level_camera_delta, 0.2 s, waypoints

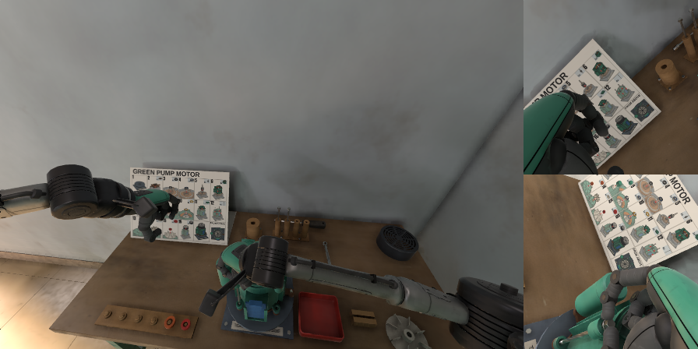R -61 482 246, 1 100 0, -62 1 78, 0, tips 16 36 106, 26 54 107, 7 45 76, -10 41 69, -21 39 62. L -237 376 319, 1 100 1, -26 1 -97, 21, tips 17 -22 106, 17 -72 107, 7 -43 74, -10 -40 66, -21 -39 60. Base. Camera 692, 0 57 82, 100 0 0

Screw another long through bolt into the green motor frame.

R500500499500500500505t503497499i492506500m500500499r500500499l500500500 L501500500500500501501i500501501m500499499r500500499l501500499 B500500500
